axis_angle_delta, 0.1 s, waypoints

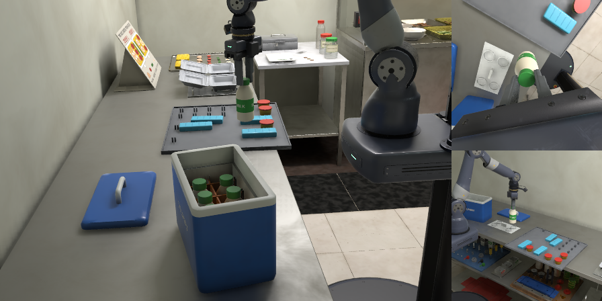R 430 -185 250, 0 0 -100, -73 -68 1, 31. Base. Camera 541 1224 629, -3 -92 -39, -100 5 -4

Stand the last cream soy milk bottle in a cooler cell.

position: 0.8 7.6 2.1; rotation: 0.01 -0.19 0.98 2.7; gripper: 2.7
base: 0.0 0.1 0.0
